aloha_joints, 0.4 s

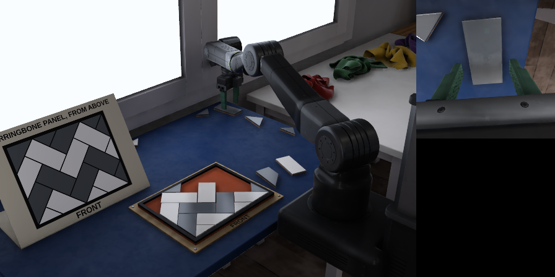R joints 20 84 11 0 85 -26, 771 -327 38, 0 0 -100, 11 -99 0, 64. Torso joints 492. Base. Camera -539 1053 903, 63 -61 -47, -70 -72 -1
[0.348, 1.473, 0.185, 0.002, 1.483, -0.462, 0.58, 0.492, 0.000, 0.000, 0.000]

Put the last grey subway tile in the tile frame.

[0.347, 1.501, 0.177, 0.002, 1.464, -0.462, 0.58, 0.492, 0.000, 0.000, 0.000]
